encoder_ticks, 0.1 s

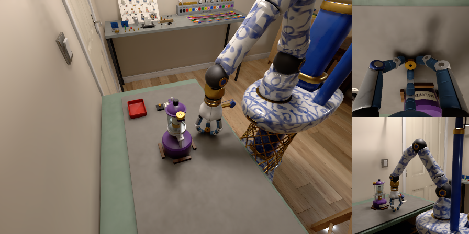R joints -8 25 -10 118 7 37 -53, 459 -2 30, 1 0 -100, 69 73 0, 28, tips 0 -22 147, 19 11 146, -19 11 147. Torso joints 529. Base. Camera 804 342 567, -35 -62 -70, -86 51 -2
1956,2336,1937,3394,2123,2465,1447,28,0,-22,147,19,11,146,-19,11,147,529,0,0,2048

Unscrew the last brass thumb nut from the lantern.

1956,2336,1937,3394,2123,2465,1447,33,0,-24,147,21,12,146,-21,12,147,529,0,0,2048
